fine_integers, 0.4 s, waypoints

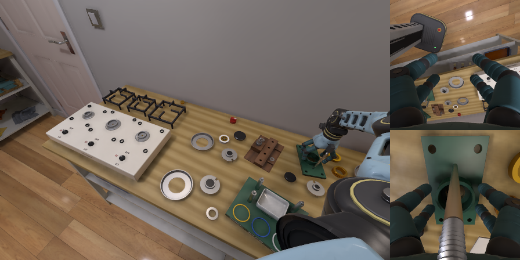R 264 -716 40, 0 1 -100, -66 -75 -1, 66, tips 19 -41 131, 19 41 131, -19 41 131, -19 -41 131. L 304 239 427, 0 0 -100, 94 33 0, 49, tips 19 33 131, 19 -33 131, -19 -33 131, -19 33 131. Base. Head -29 46. Camera 124 -40 669, 61 -33 -72, -48 -88 0
26384,-71639,4046,-29313,11029,31,6574,1857,-4107,13100,1857,4088,13119,-1857,4084,13118,-1857,-4112,13122,30362,23875,42654,-18178,-25614,-11,4928,1850,3256,13142,1857,-3292,13114,-1857,-3278,13111,-1857,3281,13100,0,0,0,-4990,8001

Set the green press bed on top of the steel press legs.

26328,-71635,3482,-29346,11024,-20,6306,1857,-3817,13100,1857,3804,13119,-1857,3800,13118,-1857,-3820,13123,30324,23876,42658,-18178,-25613,-4,4981,1850,3273,13144,1857,-3257,13111,-1857,-3297,13111,-1857,3274,13128,-22,3,5,-4966,8001
